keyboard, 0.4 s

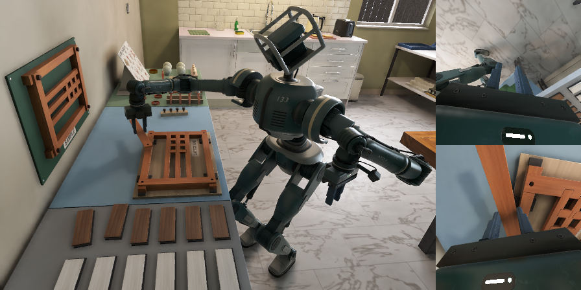R -335 629 1187, -1 100 0, 89 1 46, 35. L 389 581 690, 0 100 0, -81 0 -58, 28. Base. Camera 712, 2 50 86, 100 -5 0

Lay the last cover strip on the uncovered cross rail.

R> d39 r1 w19 q16 x10
